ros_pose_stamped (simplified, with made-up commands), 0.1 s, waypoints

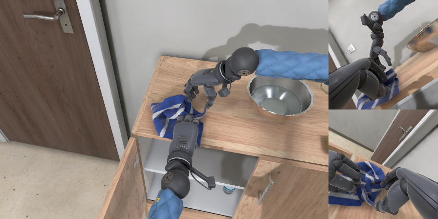R 566 -465 869, 0 1 -100, 100 -8 0, 41, tips 17 18 123, 26 76 125, 6 76 124, -15 76 121. L 546 -375 829, 27 -68 -68, -25 63 -73, 15, tips 17 -31 124, 25 -63 125, 6 -62 124, -14 -63 121. Camera 339 95 1513, 36 -55 -75, -85 -52 -2
right_pose: {position: {x: 0.5664, y: -0.4648, z: 0.8688}, orientation: {x: -0.736, y: -0.677, z: -0.001, w: 0.003}}
right_gripper: {position: 0.0414}
right_thumb: {thumb_x: 0.0169, thumb_y: 0.0178, thumb_z: 0.1233}
right_index: {index_x: 0.0262, index_y: 0.0756, index_z: 0.1245}
right_middle: {middle_x: 0.0056, middle_y: 0.0759, middle_z: 0.1245}
right_ring: {ring_x: -0.0151, ring_y: 0.0756, ring_z: 0.1212}
left_pose: {position: {x: 0.5465, y: -0.3749, z: 0.8294}, orientation: {x: -0.170, y: 0.901, z: -0.393, w: 0.073}}
left_gripper: {position: 0.0153}
left_thumb: {thumb_x: 0.0166, thumb_y: -0.0307, thumb_z: 0.1239}
left_index: {index_x: 0.0249, index_y: -0.0626, index_z: 0.1250}
left_middle: {middle_x: 0.0056, middle_y: -0.0624, middle_z: 0.1244}
left_ring: {ring_x: -0.0140, ring_y: -0.0634, ring_z: 0.1212}

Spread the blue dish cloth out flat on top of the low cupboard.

right_pose: {position: {x: 0.5665, y: -0.4639, z: 0.8683}, orientation: {x: -0.736, y: -0.677, z: -0.001, w: 0.003}}
right_gripper: {position: 0.0418}
right_thumb: {thumb_x: 0.0167, thumb_y: 0.0177, thumb_z: 0.1231}
right_index: {index_x: 0.0264, index_y: 0.0761, index_z: 0.1245}
right_middle: {middle_x: 0.0056, middle_y: 0.0761, middle_z: 0.1244}
right_ring: {ring_x: -0.0155, ring_y: 0.0756, ring_z: 0.1212}
left_pose: {position: {x: 0.5477, y: -0.3780, z: 0.8242}, orientation: {x: -0.170, y: 0.901, z: -0.393, w: 0.074}}
left_gripper: {position: 0.0155}
left_thumb: {thumb_x: 0.0166, thumb_y: -0.0304, thumb_z: 0.1239}
left_index: {index_x: 0.0245, index_y: -0.0628, index_z: 0.1250}
left_middle: {middle_x: 0.0056, middle_y: -0.0626, middle_z: 0.1245}
left_ring: {ring_x: -0.0144, ring_y: -0.0635, ring_z: 0.1212}
